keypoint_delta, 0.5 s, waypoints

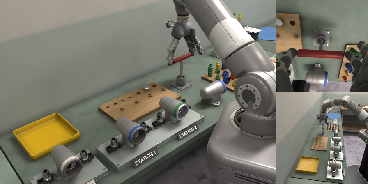R 187 586 1330, 0 100 0, 77 0 63, 127, tips 0 -78 176, 30 97 175, 0 72 178, -30 102 173. Camera 1567, -2 50 86, 100 5 0

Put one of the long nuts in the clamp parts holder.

R500483498508500502492500496t500504500i500528482m500495500r500522484
